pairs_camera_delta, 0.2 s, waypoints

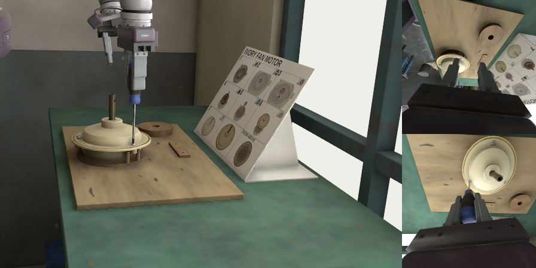R -145 -113 1168, -5 96 28, -49 -26 83, 27. L -220 -202 1442, 15 98 -14, 96 -11 27, 42. Base. Camera 1238, 6 -96 -27

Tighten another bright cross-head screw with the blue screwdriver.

R: position x=-1 y=+2 z=-1 rotation rx=-1.7 ry=+28.8 rz=+8.2 grip=-27 | L: position x=+0 y=+0 z=+0 | base forward=+0 left=+0 turn_left=+0.0
